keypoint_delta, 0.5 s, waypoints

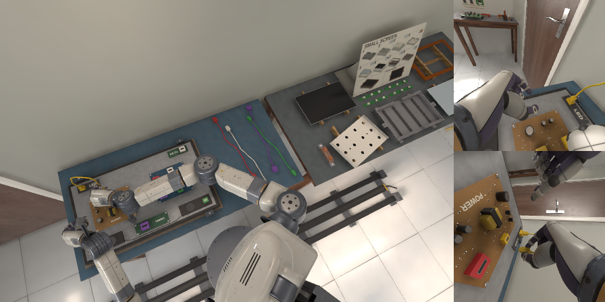R -491 1061 219, -36 68 64, -91 -11 -41, 3, tips 17 33 124, 16 58 126, 6 45 62, -10 43 56, -22 42 51. L -559 1049 87, -27 73 63, 92 1 39, 17, tips 16 -25 125, 15 -69 125, 6 -44 74, -10 -40 66, -22 -39 60. Base. Camera 1166, 4 93 36, 100 -4 0

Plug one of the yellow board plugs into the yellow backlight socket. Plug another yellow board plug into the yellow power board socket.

R500520473494500497502501500t500509497i502490497m500500500r500500500l500500500 L535478397497499498505500502t500500500i500500500m500500500r500499499l500500500 B500500500
